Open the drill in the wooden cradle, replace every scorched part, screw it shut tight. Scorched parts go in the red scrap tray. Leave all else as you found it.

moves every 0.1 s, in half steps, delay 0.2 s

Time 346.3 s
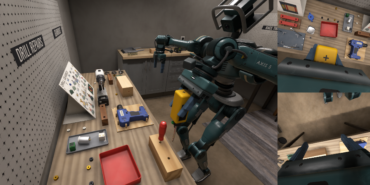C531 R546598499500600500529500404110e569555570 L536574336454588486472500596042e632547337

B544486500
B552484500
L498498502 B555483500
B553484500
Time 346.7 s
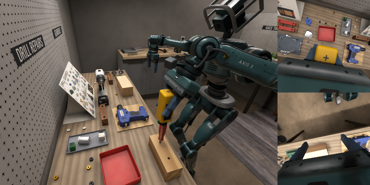C531 R528598499500600500529500404110e551555570 L517574337454588486472501596042e614547337

B546486500
B535489500
B521493500
hold
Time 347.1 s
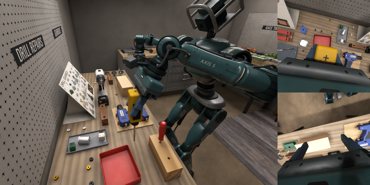C531 R508598499500600500529500404110e533555570 L497574337455588486472501596042e596547337

hold
R504494486499494506467 L507496521500504500500 B500500500
R498492471496488512500 L503498545500510500500
R493488454493482519500 L500500569500516500500
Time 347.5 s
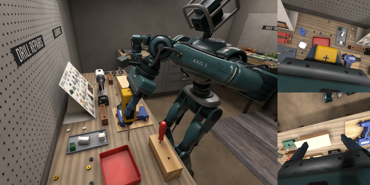C531 R505597498498600500531500405107e527555570 L494573338454588487473500596042e590547337

R496482437488474526500 L505498588500520500500
R499474417483466534500 L509496599500522500500
R497470400478460539500 L507498602500522500500e485492508
R497468388474458540500 L506498604500522500500e482490509
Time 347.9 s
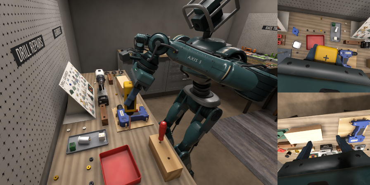C531 R504594485481598489548500412077e522554565 L494574356453588493487501599042e588547338

R498464382468454540500 L506498604500524500500e476492512
R502462381464454537500 L508498604502524500500e474492514
R504462383463454533500 L506498604502524500500
R503462385461456528500e484520471 L507498602500524500500
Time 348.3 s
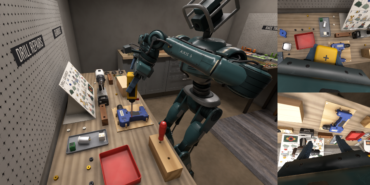C531 R504586460463583459575500433077e517554557 L495574379452588502504500600042e583545340

R504464393460458524500e487524478 L507500602500522500500
R506470410465464519500 L507498598500522500500
R505476430472472514500 L506498590500520500500
R504480448478480509500 L505496572500516500500
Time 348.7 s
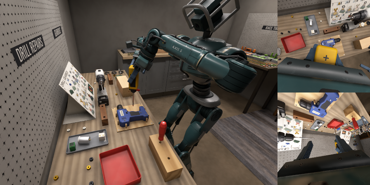C531 R505579437468561428591500459077e514559550 L496574401453588510521500598042e575544346

R503488466485486506500 L505498549500512500500
R503494482491492503500 L504498525
hold
L500498500
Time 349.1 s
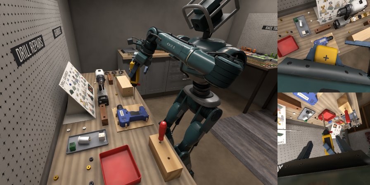C531 R506576429474550417595501470077e513562548 L497574413454588514530501595042e570543350

hold
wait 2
R495512481
R490524460
R487534441
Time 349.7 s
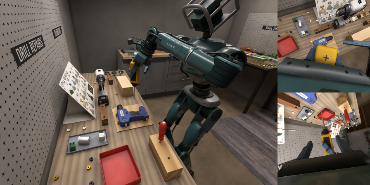C531 R506576429474550417595500470077e513563548 L497574413454588514530500596042e570543350

R484538433
R485536439
R485528455498500500500
R484518475
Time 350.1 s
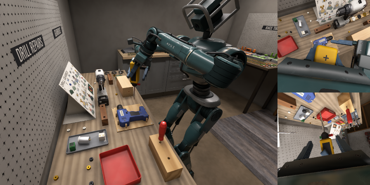C531 R503583415474550417596500470077e509568534 L497574413454588514530500596042e570543350

R483508489
R484502500
R483500505
hold
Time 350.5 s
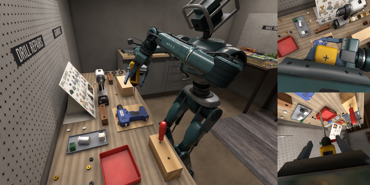C531 R500587410475549417596500471078e509570531 L497573413453587514530501596042e570543350

R497498504e499490504
R511492510
R523484524
R528470545
